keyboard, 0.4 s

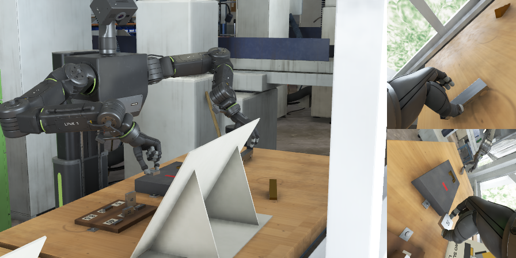R -119 426 1556, 33 91 -24, 58 0 82, 15, tips 13 20 104, 13 58 105, 6 38 53, -8 35 47, -18 35 43. L 186 458 2028, 0 100 0, -92 0 39, 44, tips 12 -11 104, 18 -67 106, 3 -68 105, -10 -68 102, -23 -69 92. Base. Camera 525, 0 19 98, 100 1 0

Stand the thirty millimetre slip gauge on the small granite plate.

R> d22 w28 q16 x15
